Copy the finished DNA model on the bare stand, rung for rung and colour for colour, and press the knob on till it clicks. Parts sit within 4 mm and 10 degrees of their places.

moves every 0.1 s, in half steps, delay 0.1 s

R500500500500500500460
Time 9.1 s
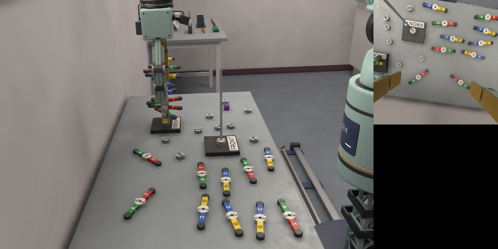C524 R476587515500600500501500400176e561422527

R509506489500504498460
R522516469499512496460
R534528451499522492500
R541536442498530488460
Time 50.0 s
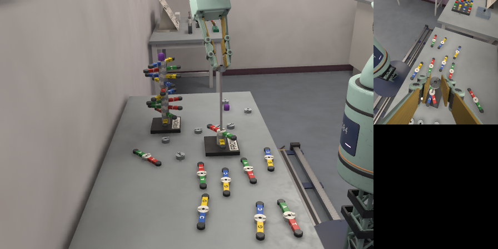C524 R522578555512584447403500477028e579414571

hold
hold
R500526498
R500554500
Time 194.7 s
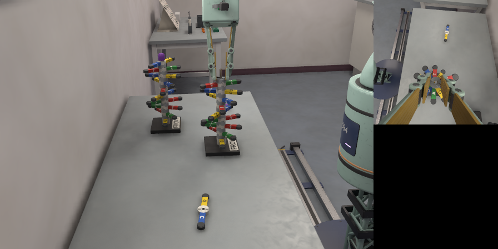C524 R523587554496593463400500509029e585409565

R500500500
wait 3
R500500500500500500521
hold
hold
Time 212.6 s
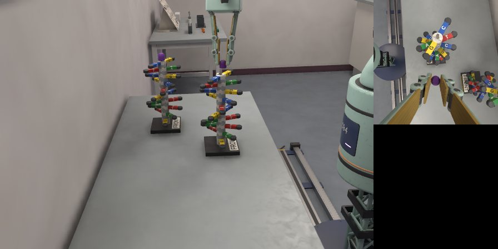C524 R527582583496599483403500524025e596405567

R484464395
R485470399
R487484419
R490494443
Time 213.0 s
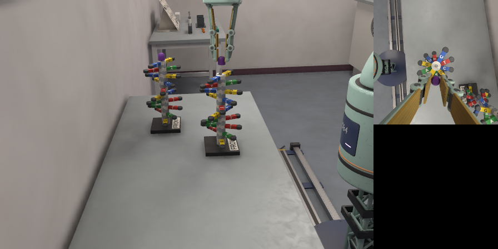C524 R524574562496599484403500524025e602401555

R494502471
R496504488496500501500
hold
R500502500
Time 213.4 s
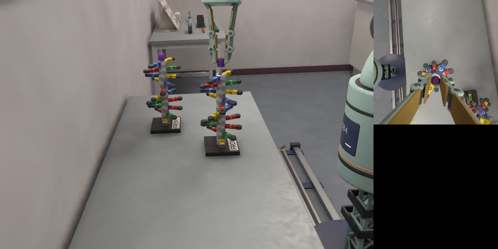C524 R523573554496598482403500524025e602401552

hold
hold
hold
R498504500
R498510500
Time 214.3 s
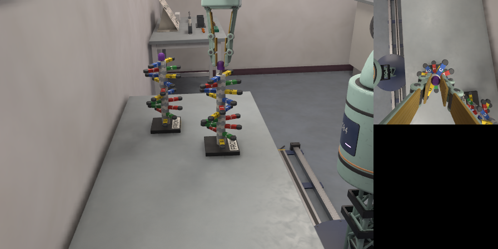C524 R523576554496598482403500524025e600402553

R500510500
hold
hold
R500504500
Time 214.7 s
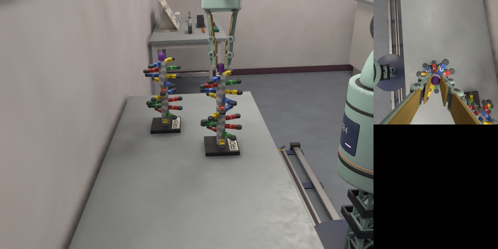C524 R523577554496598482403500524025e598402553

R500508500
R498510500
R500508498
R500514498
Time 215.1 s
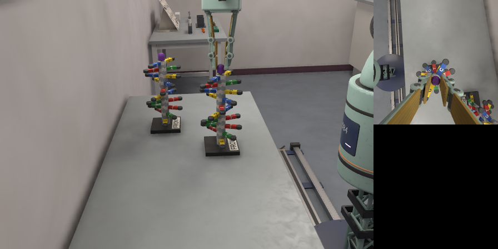C524 R523578554496598481403500524025e597403553

R500518498
R500520498
R499522496
R499524496
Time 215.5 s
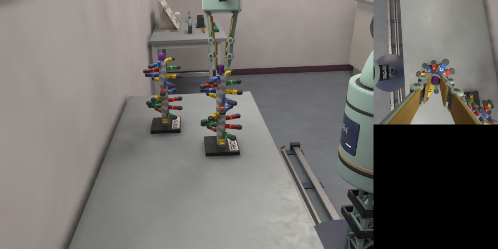C524 R523579554496598481403500524025e597403553

R499524496
R499522496
hold
hold
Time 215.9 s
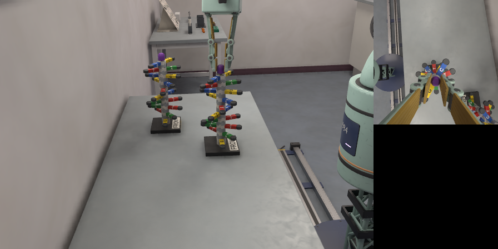C524 R523580554496598482403500524025e596403553

R500518498
hold
hold
R500512498
R500506500
R500502500
R500498500
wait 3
R500498500500500500535
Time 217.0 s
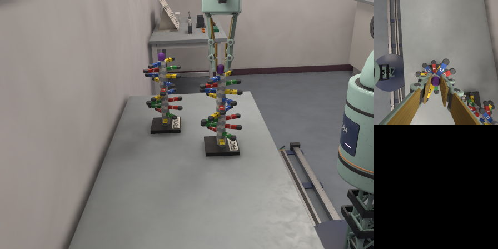C524 R523580554496598482403500524025e596403553

hold
hold
hold
R500500500
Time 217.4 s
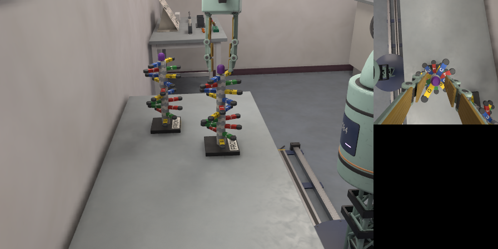C524 R523580554496598482403500524059e596403553

hold
R500484500
R500454502
R503428510
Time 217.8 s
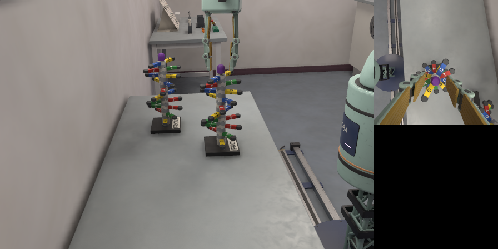C524 R523578554496598482403500524060e597403553

R505418524
R510424541
R514432561
R517450568
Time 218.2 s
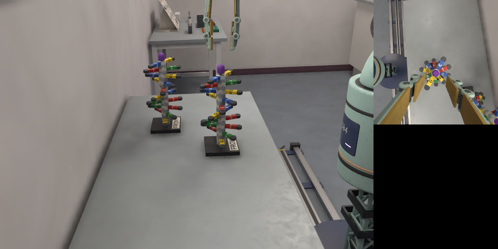C524 R524561560495598482403499524060e610398552

R514466563
R510480541
R505492520
hold
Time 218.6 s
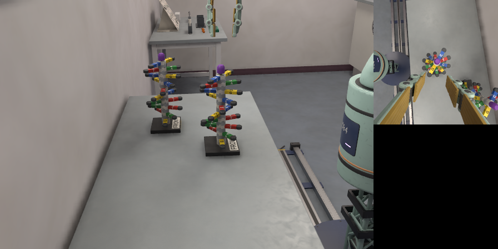C524 R527554571495598481403500524060e616397555

hold
hold
hold
hold
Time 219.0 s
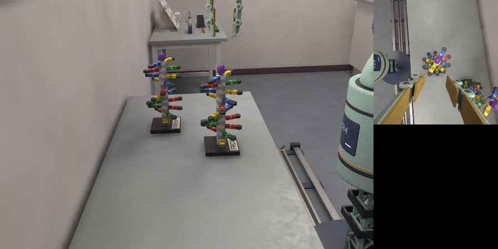C524 R527555571496598481403500524060e616397555

hold
hold
hold
hold
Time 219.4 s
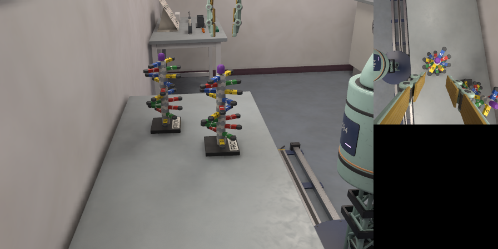C524 R527555571496598482403500524060e616397555

hold
hold
hold
hold
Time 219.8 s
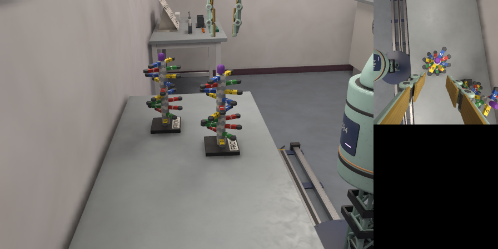C524 R527555571496598482403500524060e616397555

done
